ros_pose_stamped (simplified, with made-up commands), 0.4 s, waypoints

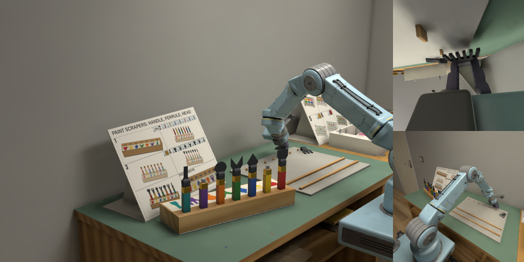R 683 -243 894, 10 -68 -73, 99 14 0, 21. Base. Camera -519 1579 1526, 66 -70 -26, -73 -69 0
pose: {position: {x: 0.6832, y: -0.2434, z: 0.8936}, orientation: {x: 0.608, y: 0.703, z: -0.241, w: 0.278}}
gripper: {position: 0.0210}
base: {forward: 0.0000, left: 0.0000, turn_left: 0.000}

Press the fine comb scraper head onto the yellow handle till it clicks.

pose: {position: {x: 0.6337, y: -0.1533, z: 1.0012}, orientation: {x: 0.713, y: 0.548, z: -0.195, w: 0.391}}
gripper: {position: 0.0002}
base: {forward: 0.0001, left: 0.0002, turn_left: 0.000}
